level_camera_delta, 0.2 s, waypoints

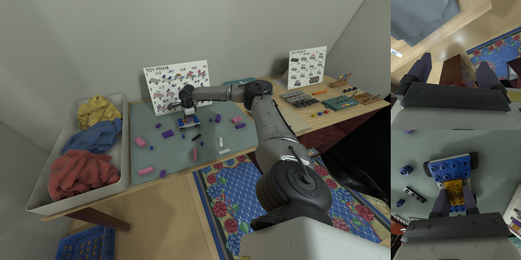R -45 535 592, -2 100 0, -31 0 95, 31. L -354 291 -420, 0 100 0, 36 0 93, 94. Head -69 47. Camera 598, 0 73 68, 100 0 0

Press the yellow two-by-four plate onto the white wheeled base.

R500499500500500500491 L500500500
